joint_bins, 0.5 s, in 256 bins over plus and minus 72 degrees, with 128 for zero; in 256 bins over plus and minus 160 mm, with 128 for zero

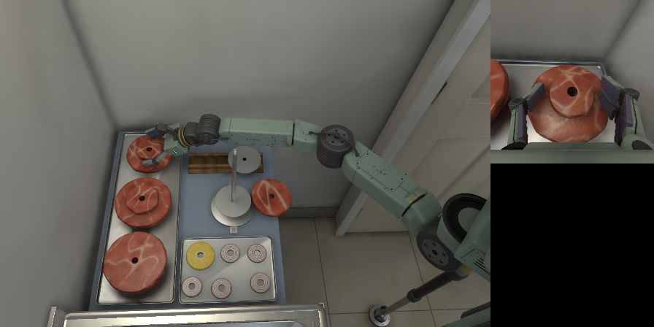R joints 15 86 -95 49 -90 29 -8, 1064 230 59, 68 46 -57, 62 -77 12, 93. Torso joints 606. Base. Camera 388 591 1089, 33 -43 -84, -75 -66 4

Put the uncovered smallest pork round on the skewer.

128 128 128 128 128 128 127 151 128 128 128 128
